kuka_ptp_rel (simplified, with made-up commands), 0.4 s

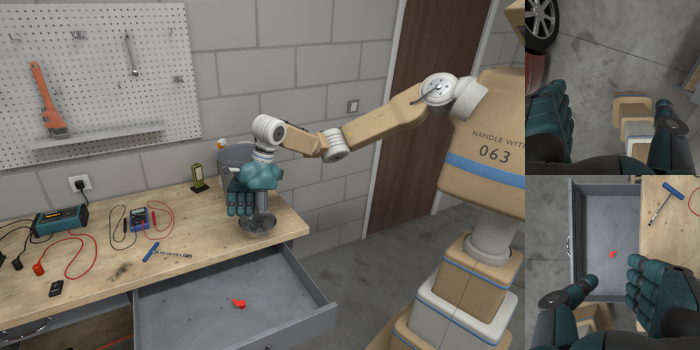R joints 34 46 85 41 -103 111, 610 -483 364, 27 -6 -96, -29 -96 -2, 52, tips 0 -40 180, 43 37 183, 14 37 183, -14 37 183, -43 37 183. L joints 54 16 64 18 -116 100, 654 242 339, 0 0 -100, 0 -100 0, 156, tips 0 97 180, 43 -93 183, 14 -93 183, -14 -93 183, -43 -93 183. Torso joints 615. Camera 1025 101 871, -56 -69 -46, -77 64 -3

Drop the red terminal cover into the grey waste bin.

R: PTP_REL {A1 11.38, A2 -4.82, A3 -19.52, A4 -6.66, A5 -3.50, A6 3.72}
R: GRIP(52.2)
L: PTP_REL {A1 -0.10, A2 -0.02, A3 0.31, A4 0.00, A5 -0.16, A6 0.07}
